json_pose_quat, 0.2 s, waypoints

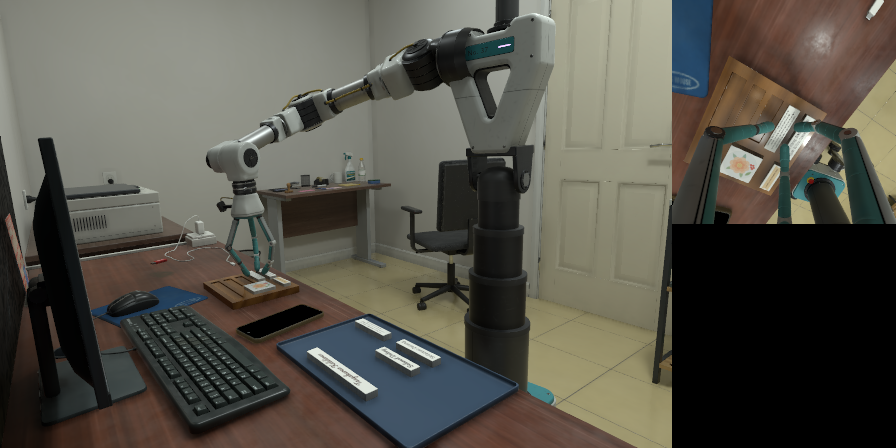R 457 -435 39, -6 1 -100, -99 11 6, 34, tips 0 -23 199, 19 13 199, -20 13 199. Base. Camera 1016 524 355, -65 -74 -18, -74 67 -5
{"arm": {"position": [0.457, -0.435, 0.039], "rotation": [0.018, 0.668, -0.744, -0.021], "gripper": 0.034, "thumb": [0.000, -0.023, 0.199], "index": [0.019, 0.013, 0.199], "middle": [-0.020, 0.013, 0.199]}, "base": [0.000, 0.000, 0.000]}

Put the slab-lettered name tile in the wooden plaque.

{"arm": {"position": [0.459, -0.410, 0.062], "rotation": [0.019, 0.667, -0.744, -0.022], "index": [0.020, 0.012, 0.199], "middle": [-0.020, 0.012, 0.199]}}
